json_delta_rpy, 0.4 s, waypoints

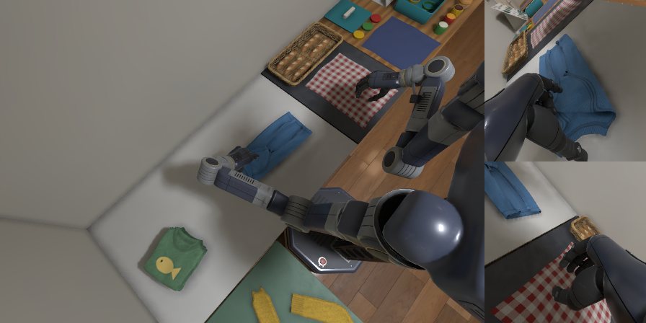R 311 -301 118, 13 5 -99, 93 35 14, 32, tips 15 24 124, 21 70 125, 4 70 125, -13 71 122, -28 73 109. L 476 203 42, -1 -12 -99, 7 99 -12, 70, tips 15 11 123, 15 -104 124, 6 -44 75, -10 -39 67, -21 -39 61. Base. Camera 247 420 930, 27 -23 -94, -72 -69 -4

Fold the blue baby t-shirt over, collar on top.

{"right": {"position": {"x": 0.1, "y": 0.0, "z": -0.1}, "thumb": {"thumb_x": 0.0, "thumb_y": -0.2, "thumb_z": 0.0}, "index": {"index_x": 0.0, "index_y": 0.1, "index_z": 0.0}, "middle": {"middle_x": 0.0, "middle_y": 0.4, "middle_z": 0.0}, "ring": {"ring_x": 0.0, "ring_y": 0.1, "ring_z": 0.0}, "little": {"little_x": 0.1, "little_y": 0.2, "little_z": 0.0}}, "left": {"position": {"x": 0.6, "y": -1.5, "z": -2.4}, "grip": 0.43, "thumb": {"thumb_x": 0.2, "thumb_y": -23.1, "thumb_z": 1.0}, "index": {"index_x": 0.0, "index_y": 20.9, "index_z": 1.3}, "middle": {"middle_x": 0.3, "middle_y": 0.2, "middle_z": 0.2}, "ring": {"ring_x": 0.0, "ring_y": -0.6, "ring_z": -0.7}, "little": {"little_x": 0.3, "little_y": 0.1, "little_z": -0.2}}, "base": {"forward": -0.1, "left": 0.0, "turn_left": 0.0}}
